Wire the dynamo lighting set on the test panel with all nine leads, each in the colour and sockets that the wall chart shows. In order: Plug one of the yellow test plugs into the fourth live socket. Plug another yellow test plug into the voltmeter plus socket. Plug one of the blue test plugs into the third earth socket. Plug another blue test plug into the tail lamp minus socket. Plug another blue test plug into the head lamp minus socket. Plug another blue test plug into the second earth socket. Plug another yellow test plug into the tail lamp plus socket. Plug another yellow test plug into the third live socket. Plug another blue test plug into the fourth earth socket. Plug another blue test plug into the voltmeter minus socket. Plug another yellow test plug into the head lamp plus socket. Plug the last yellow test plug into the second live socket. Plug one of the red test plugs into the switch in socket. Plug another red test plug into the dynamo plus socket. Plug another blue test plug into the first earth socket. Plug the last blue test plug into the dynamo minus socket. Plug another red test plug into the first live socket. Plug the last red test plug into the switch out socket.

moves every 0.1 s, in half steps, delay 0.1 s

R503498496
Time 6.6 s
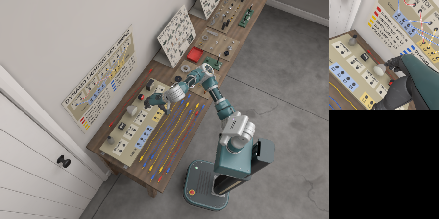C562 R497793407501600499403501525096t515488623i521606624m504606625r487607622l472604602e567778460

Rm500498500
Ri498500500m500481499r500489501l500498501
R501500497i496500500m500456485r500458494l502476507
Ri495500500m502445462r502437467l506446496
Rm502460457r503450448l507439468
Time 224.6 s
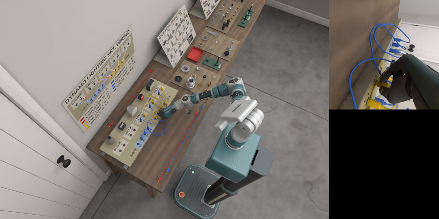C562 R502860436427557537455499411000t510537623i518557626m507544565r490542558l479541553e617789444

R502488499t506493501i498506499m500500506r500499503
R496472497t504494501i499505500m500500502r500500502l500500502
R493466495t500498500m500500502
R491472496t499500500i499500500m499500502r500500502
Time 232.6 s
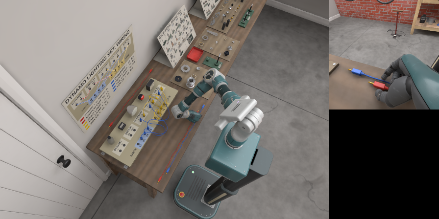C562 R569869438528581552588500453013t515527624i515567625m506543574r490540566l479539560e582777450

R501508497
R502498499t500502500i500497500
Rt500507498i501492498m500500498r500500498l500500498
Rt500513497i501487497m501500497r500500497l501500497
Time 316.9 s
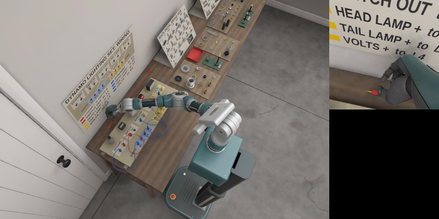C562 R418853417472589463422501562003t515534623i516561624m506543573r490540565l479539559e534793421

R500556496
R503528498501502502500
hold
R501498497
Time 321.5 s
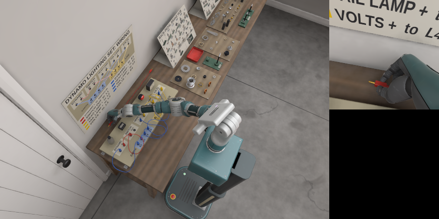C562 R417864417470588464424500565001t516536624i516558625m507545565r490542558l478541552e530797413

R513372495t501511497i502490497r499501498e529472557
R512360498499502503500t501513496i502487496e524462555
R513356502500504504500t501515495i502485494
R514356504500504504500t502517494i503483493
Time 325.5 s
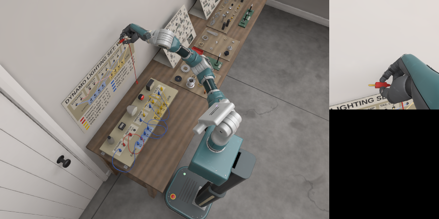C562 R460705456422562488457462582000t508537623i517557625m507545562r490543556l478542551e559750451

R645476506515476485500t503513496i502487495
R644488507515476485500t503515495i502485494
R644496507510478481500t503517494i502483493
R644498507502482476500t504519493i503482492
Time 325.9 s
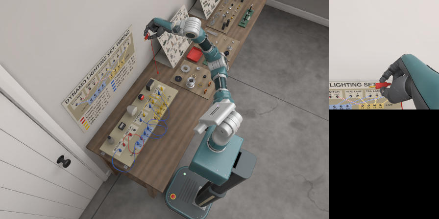C562 R491701458431571483441459570000t506538623i517556625m507545562r490543556l478542551e581747454

R642506508494488469500t506520492i504480491
R642520508489492465500t507520493i502482492
R640540509487494461500t514518495e598482475
R640556509487494459500
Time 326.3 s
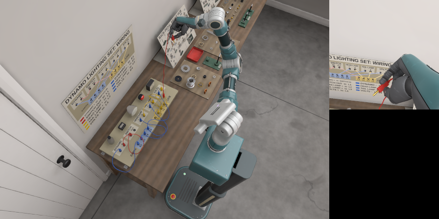C562 R521705460450583475428476565000t500540621i517553624m507545562r490543556l478542551e599744452

R625570506485494460500
R603582500482494460500t515520494e615466440
R568600490478494457500
R536618482475494455500
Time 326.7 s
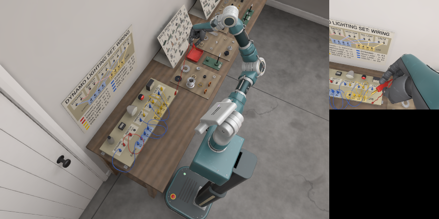C562 R546721460476590464423505564000t502539622i517553624m507545562r490543556l478542551e624738442

R502628476472494454500
R482632469471494457500
R471630464476494461500
R469626458481494467500
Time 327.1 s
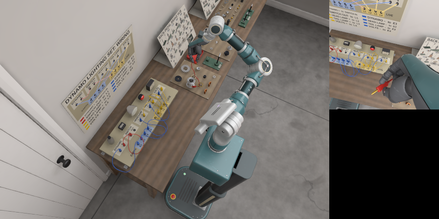C562 R547747455505584446427541555000t502539622i517553624m507545562r490543556l478542551e630735438

R468620451488490475500
R469618444495488482500
R466616439503484489500
R463614434506482494500
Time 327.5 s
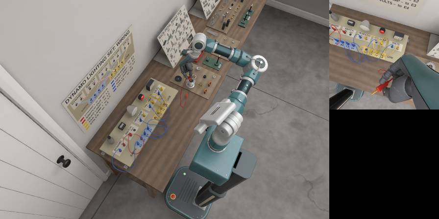C562 R541772445524577440432557546000t502539622i517553624m507545562r490543556l478542551e626737441

R458610429510480501500
R456608426514480504500
R455604420516478507500
R453602416517478509500
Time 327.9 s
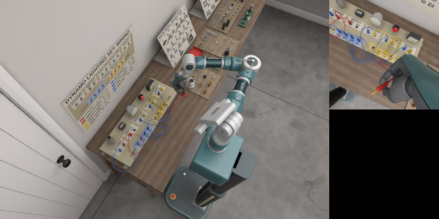C562 R533795431532581450426554540000t502539622i517553624m507545562r490543556l478542551e620741444

R452596414517478509500
R453588416514480508500
R455576424512482505500e435566515
R464562435509486504500
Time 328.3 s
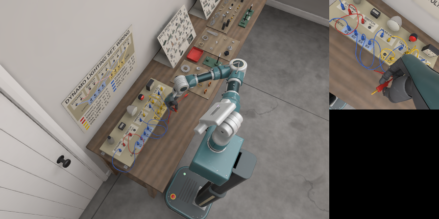C562 R524815415534587464418546533000t502539622i517553624m507545562r490543556l478542551e608754449

R472542454505492502500
R484526468504496500500t514517495i502486494
R493512483503498501500t513511498i501492497
Rt513508499i500494498
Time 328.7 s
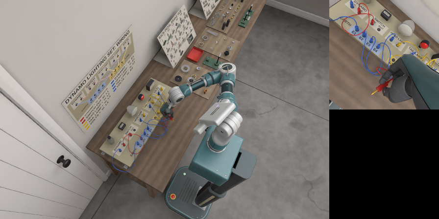C562 R518823407535588470415544530000t502539622i518553624m507545562r490543556l478542551e598764450

Rt511509499
Rt507510498
Rt503511497
hold
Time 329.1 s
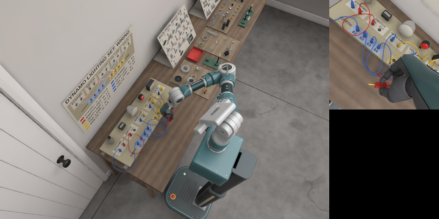C562 R518824406535589469415544530000t509536624i516556625m507545562r490543556l478542551e597765450

hold
R500498500
hold
hold
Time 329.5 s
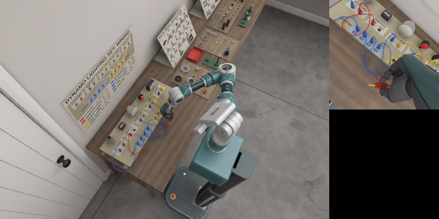C562 R518824407535589469415544530000t507536624i516556625m507545562r490543556l478542551e597765450

hold
R494508460499504507500
R485520424498512517500
R479542397499518526500t503512496i502489496
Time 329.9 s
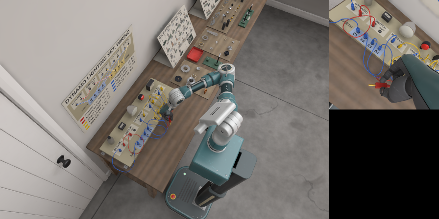C562 R517825402531590468415541532000t507536624i516556625m507545562r490543556l478542551e597766450

R478562391498524533500t504511497i502490497
R478582391496526539500t504512497i502489496
R480594399496528541500t504513496i502487495
R485606412496528541500t503515495i502485494
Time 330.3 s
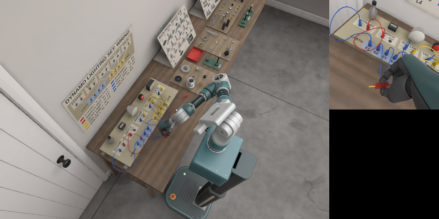C562 R511839381504593464414522546000t507537624i517556625m507545562r490543556l478542551e593782445

R492612429496526539500t502517494i502483493e538594421
R498600455497522531500t504518493i502482492e539566435
R502578478499516523500t507519493i502482491
R503544494t516520494i501484493
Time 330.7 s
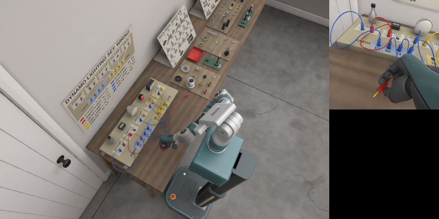C562 R508859369475589463420503560000t500541621i520550624m507545562r490543556l478542551e599801430

Rt517514497i500490496
R499502498t517507500i499497499
R499502498500500500500t517506501i499498499
hold
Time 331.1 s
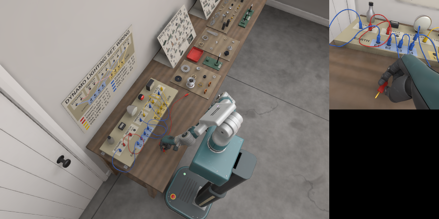C562 R508863369471588463421500562000t500541621i518551624m507545562r490543556l478542551e601804426

hold
Rt510512497
Rt506513497
hold
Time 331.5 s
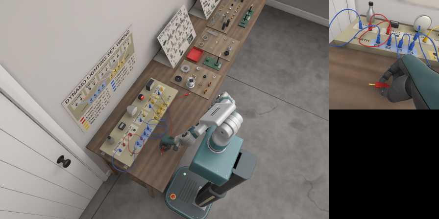C562 R508863369471588463421500562000t507536624i516556625m507545562r490543556l478542551e601804426

R501502497t504512497
R501506497t505511497i501491497
R501510497i501492497m500500501
R501512497t506510497
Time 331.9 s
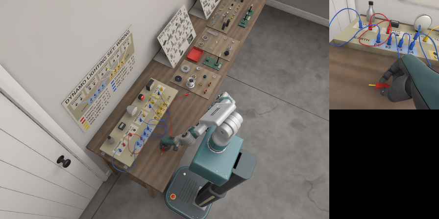C562 R508864369471588463421500562000t506537624i516556625m507545562r490543556l478542551e601804426

R501512497t506510498r500500501l500500501
R501512497t506509498m500499501
R499510498i501492498
R500510500m500500501
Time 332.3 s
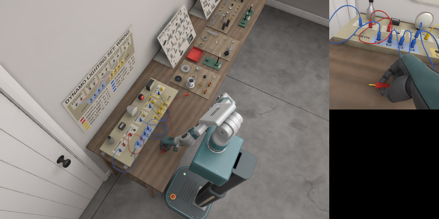C562 R508866369471588463421500562000t506536624i516556625m507545564r490543557l478542552e602805425

R502512499m500500501
R501512497r500500501
R501512497
R501512497
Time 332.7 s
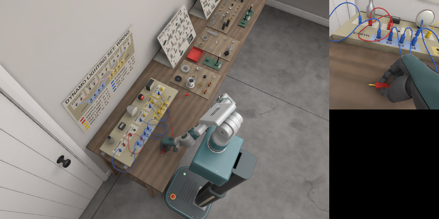C562 R508868369471588463421500562000t507536624i516556626m507544565r490543558l478542552e602805425

R501500497t505511497i501491496
Rr500500499l501500500
Rm500500499
hold
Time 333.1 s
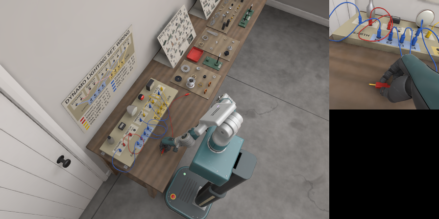C562 R508868369471588463421500562000t507537624i516557625m507544565r490543558l478542552e602805424

hold
hold
Rt503505499i501495499
Rt500499500i500499500
R501498497i500501500
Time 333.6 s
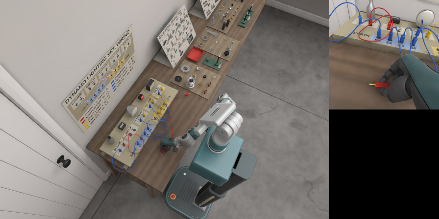C562 R508868369471588463421500562000t507536624i516557626m507544564r490543557l478542552e602805424

Rt500498500i500501499
Rt501498500i500502500
Rt500498500i499503500
R499500498t504494500i499506500m500500502r500500502l500499502
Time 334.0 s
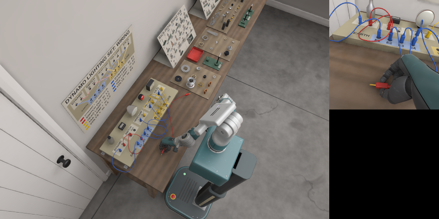C562 R508868369471588463421500562003t507534624i516559625m507544564r490543557l478542552e602805424

Rt506495500m500497504l501497503
Rt506497500m500499507r500497504l501498504
Rt505499500i500501500r500499503l501498503
Rt503500500m500500504l500499503
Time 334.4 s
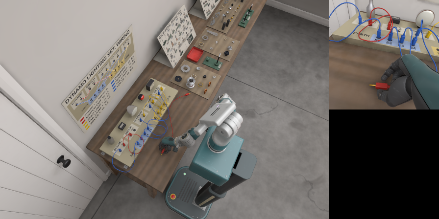C562 R508868369471588463421500562009t512529624i515565625m507543569r490541561l479539555e602805424

Rm499500502r500500502l500500502
R502498499498494501500m499500502r500500502l500500502
R501498502493484504500r500500502
R500500504490476506500m500501502r500500502l500500501
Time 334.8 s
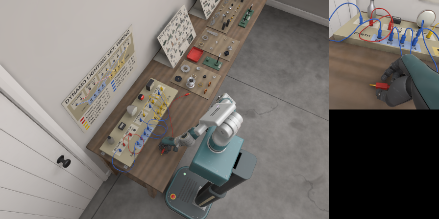C562 R508868369472588461420500560010t515529624i515565625m506543572r490541563l479538558e602805425

R501502506490472506500l500501501
R502502503490470506500
R502504503488472507500r500499501
R501504502490478506500t500504500i500495500
